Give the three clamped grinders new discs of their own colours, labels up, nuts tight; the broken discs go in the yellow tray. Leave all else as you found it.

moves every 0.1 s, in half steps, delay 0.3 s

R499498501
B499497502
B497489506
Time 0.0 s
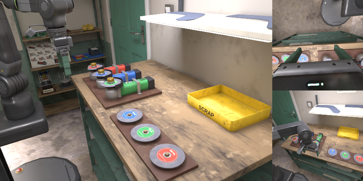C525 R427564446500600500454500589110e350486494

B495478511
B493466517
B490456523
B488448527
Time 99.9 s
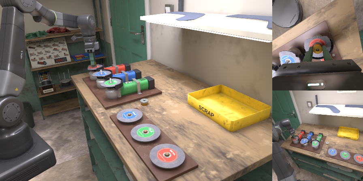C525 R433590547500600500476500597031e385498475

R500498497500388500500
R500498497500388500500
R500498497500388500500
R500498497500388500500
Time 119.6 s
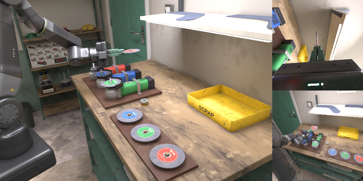C525 R488565505600504506504400509002e387491456

R611514428502534527500
R609514429505528527500
R606514430507522525500
R608512431509516522500
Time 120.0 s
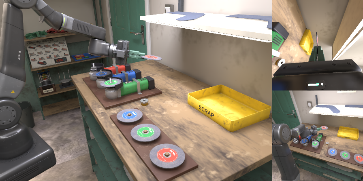C525 R512569489594523477525403505002e400495456

R608514434511512521500
R608518437512508519500
R607524438512504517500
R607528438512502514500
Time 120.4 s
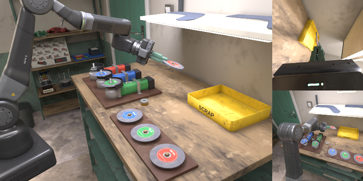C525 R536572475585541466542409495002e416501452

R605534440512500511500
R604538441510498507500
R600542445509498505500
R590542450509498503500
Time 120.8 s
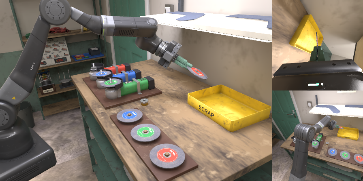C525 R559578462578554468552416486002e433511446

R568532462506498500500
R544520476
R519508491501498499500
hold
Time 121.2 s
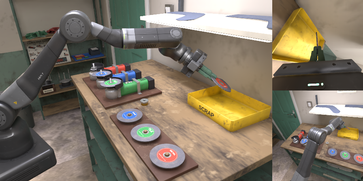C525 R579587451577558472555418481002e448525440

hold
hold
hold
hold
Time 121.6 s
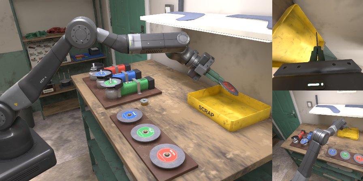C525 R582588450577558473554418481002e450528439

R496496502
R494496503
hold
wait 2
R504512498
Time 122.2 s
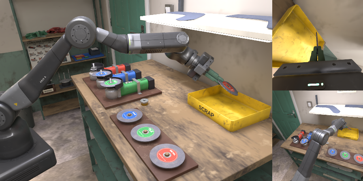C525 R582588450577558473554418481002e450527439

R511532494
R521558489499502499500
R524568489
R520558494500502500500
R510536495500502500534
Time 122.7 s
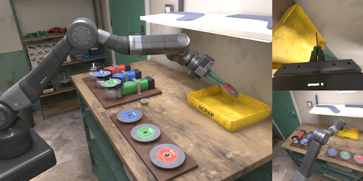C525 R584593449577558473554418481002e453532439

R503514497
hold
hold
hold
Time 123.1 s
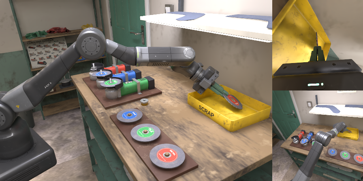C525 R588604448577557472554418481002e457539440

hold
hold
hold
R485488505
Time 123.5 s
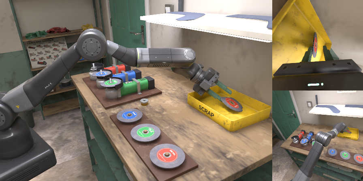C525 R588604448577557472554418481036e457539440

R471476511
R458458516
R452446513500500500473
R448432506497502500500
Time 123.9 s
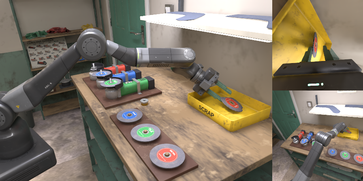C525 R586603448577557472554418480036e455535440

R446426493491506497500
R439436463480514492500
R432452432468520487500
R430468413460522484500
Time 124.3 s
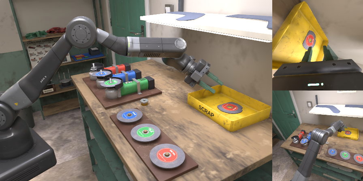C525 R576591450577557470553418481036e446523441

R430478411455520480500
R433484416451514476500
R433488422451506473500
R436492427452496475500
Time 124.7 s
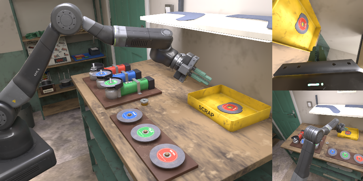C525 R563582436576539449543410495008e437514443

R439494430457486476500
R441498434460478479500
R441502437465472481500
R443504438475464485500
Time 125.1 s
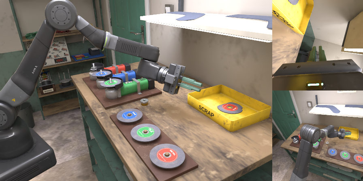C525 R550580420580506441526407526008e434511443

R441506440483458489500
R441508443493456493500
R441510443501454499500
R440512441510454501500
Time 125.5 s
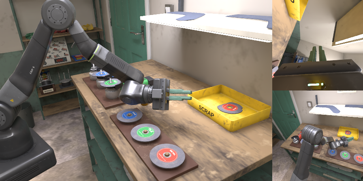C525 R538581406591484462506413550008e434510434

R438514440517454505500
R436518440524454509500
R431518436529454510500
R428522433532456513500
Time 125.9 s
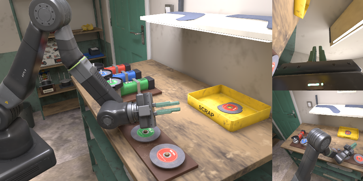C525 R525584393599484494489412546008e433509415

R428526430533460517500
R428528430530462520500
R431528433528466520500
R444524448521474519500
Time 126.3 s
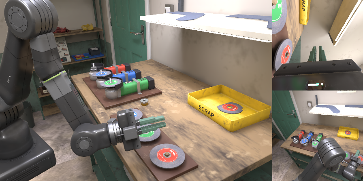C525 R511588379597492522487403521008e426511391

R463516469512484514500
R483508486504492507500
hold
hold
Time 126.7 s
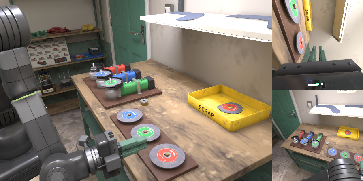C525 R498594366591499542498400501008e418514374

hold
hold
hold
R503500503
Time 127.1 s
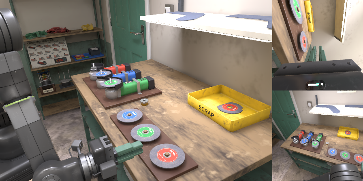C525 R497594365590500543500400500008e417515373

hold
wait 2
R504514504495500512504
R512534508490500523500
R517554514482500537500
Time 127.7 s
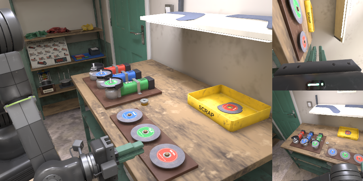C525 R497594365590500543500400500008e418515373

R520566513479500546500
R516552509484500532500
R512534505492500514500
R510520507
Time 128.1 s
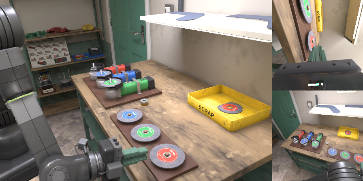C525 R501605367587527542524404512012e417512377

R510510510
R512504508
R514500508
R516500509
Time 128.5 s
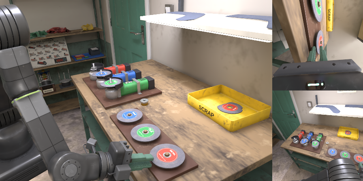C525 R504610368585534541530406515012e420514378

R517498511
R512492508503500494500
R506484505505500488500
R503484503508500486500
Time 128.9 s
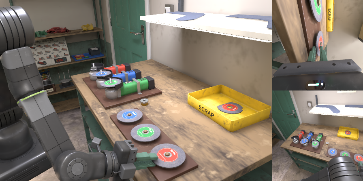C525 R507611370585534541531406515013e422514379

R501484501507500487488
R499490501503500491500
hold
hold
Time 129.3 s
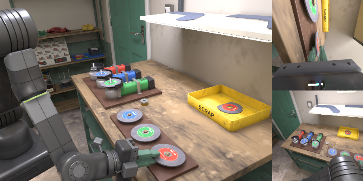C525 R508608370587525542522403511012e423516378

hold
hold
hold
hold
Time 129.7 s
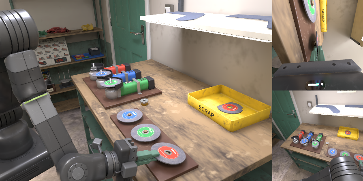C525 R508607370588523542521403510002e424516378

R499484501
R499464504
R493436513
R488416524
R478414548501500499500
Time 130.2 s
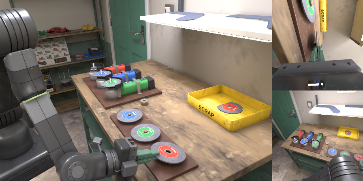C525 R508604370587523542521403510002e422514379

R469426569
R458450592501500496500
R449474608503500494500
R445492615
